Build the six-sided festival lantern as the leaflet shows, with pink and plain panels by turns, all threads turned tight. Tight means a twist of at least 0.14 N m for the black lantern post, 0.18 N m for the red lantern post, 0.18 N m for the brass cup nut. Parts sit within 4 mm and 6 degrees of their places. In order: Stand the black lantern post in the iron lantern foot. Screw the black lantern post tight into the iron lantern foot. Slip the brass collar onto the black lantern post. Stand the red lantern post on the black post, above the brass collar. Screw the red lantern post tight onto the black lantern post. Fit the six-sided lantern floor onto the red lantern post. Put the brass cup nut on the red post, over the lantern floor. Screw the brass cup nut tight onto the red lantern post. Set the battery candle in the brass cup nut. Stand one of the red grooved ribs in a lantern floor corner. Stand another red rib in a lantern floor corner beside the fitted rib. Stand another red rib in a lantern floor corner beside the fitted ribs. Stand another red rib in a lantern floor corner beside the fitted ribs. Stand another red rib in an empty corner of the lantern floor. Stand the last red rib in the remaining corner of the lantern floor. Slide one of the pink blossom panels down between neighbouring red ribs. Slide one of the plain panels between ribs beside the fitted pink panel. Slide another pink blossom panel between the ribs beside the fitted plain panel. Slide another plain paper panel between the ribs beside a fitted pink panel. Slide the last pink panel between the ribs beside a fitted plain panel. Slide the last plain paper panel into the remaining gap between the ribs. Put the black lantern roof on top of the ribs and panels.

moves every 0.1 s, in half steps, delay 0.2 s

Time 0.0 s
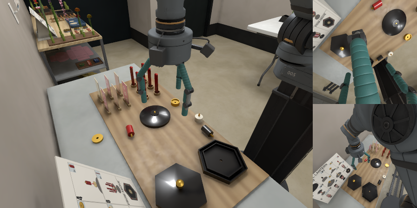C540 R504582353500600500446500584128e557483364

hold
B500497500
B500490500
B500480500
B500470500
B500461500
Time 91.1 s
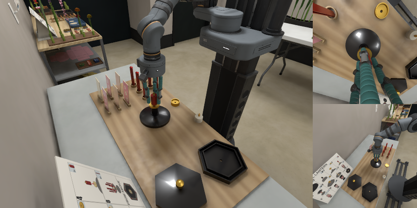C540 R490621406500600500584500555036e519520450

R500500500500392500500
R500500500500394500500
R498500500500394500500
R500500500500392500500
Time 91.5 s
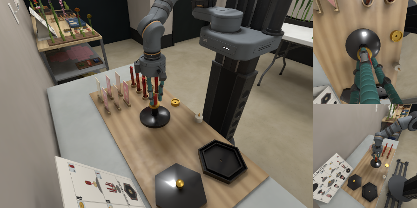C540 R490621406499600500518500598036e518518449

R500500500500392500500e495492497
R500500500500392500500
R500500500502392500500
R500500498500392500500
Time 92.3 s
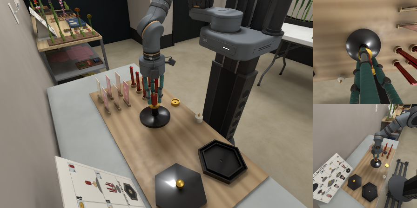C540 R490621406500600500401500515036e516513447

R500500500500392502500
R500500502500392502500e500494498
R500500502502392500500
R500498500502392500500
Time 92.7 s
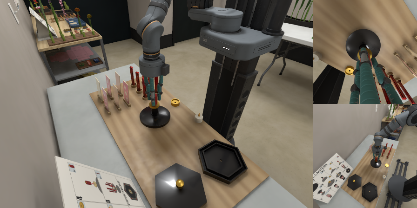C540 R490621406500600499415500448036e515511446

R500500498500392500500
R500500500500400500500e500496500
R500498500500438500500
R500500500500478500500
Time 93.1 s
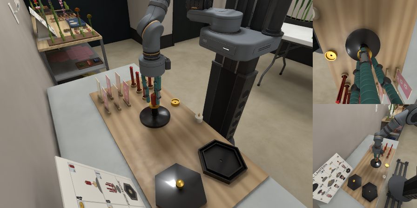C540 R490621406500600500488500401036e514509445

hold
hold
R500500500500500500486
hold
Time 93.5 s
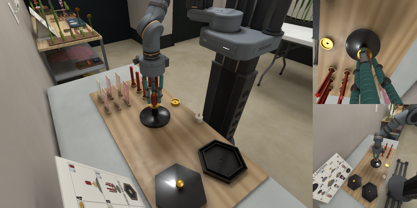C540 R490621406500600500507500400036e514510445

hold
R500500500
hold
hold
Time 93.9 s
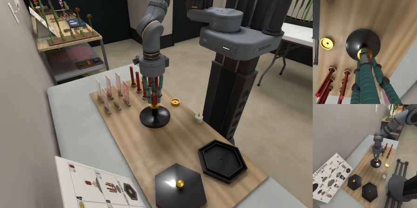C540 R490621406500600500507500400029e514510445

hold
R500500500500500500490
R500500500500508500500
R500500500500546500500
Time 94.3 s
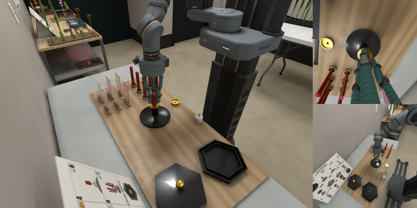C540 R490621406500600500507500400028e514510445

R500500500500588500500
R500500500500608500500
R500500500500610500500e505512505
R500500500500612500500
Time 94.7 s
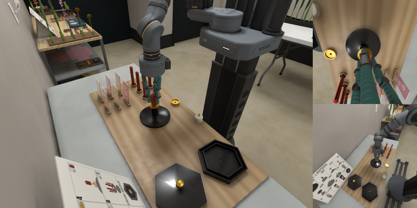C540 R490621406500600500454500411028e514510445

R500500500500612500500
R500500500500612500500
R500500500500612500500e505510505
R500500500500612500500
